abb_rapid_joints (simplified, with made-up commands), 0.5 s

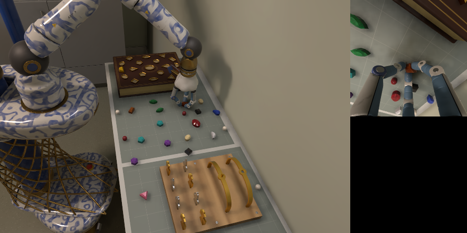R joints -35 47 -34 90 31 53 -29, 568 108 16, 0 0 -100, 94 33 0, 15, tips 0 -16 147, 14 8 147, -13 7 147. Torso joints 521. Base. Camera 545 -653 711, -1 70 -72, 99 8 7
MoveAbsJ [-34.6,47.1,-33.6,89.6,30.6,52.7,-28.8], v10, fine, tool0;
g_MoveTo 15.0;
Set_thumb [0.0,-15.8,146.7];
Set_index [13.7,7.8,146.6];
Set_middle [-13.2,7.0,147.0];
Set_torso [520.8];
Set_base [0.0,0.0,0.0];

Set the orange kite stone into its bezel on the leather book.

MoveAbsJ [-39.0,41.8,-37.1,92.3,29.2,55.7,-26.7], v100, fine, tool0;
g_MoveTo 0.5;
Set_thumb [0.0,-10.9,144.4];
Set_index [7.6,3.7,143.5];
Set_middle [-5.6,2.7,142.9];
Set_base [0.0,0.1,0.0];
